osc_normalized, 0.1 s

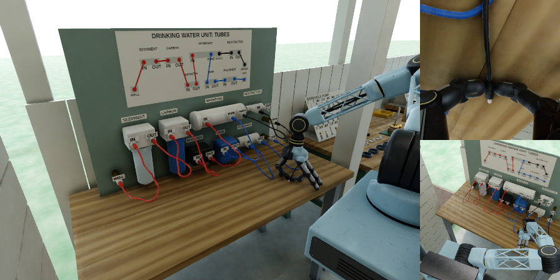R 513 -282 4, -3 11 -99, -97 -24 0, 13, tips 0 -20 158, 30 125 157, 0 16 160, -30 125 157. Base. Camera 8 627 636, 71 -58 -39, -64 -76 -3

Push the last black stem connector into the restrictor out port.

[0.000, 0.000, 0.000, 0.000, 0.000, 0.000, 1.00, 0.000, 0.040, -0.024, 0.000, -0.023, 0.017, 0.000, -0.059, -0.036, 0.000, -0.025, 0.025, 0.000, 0.000, 0.000]
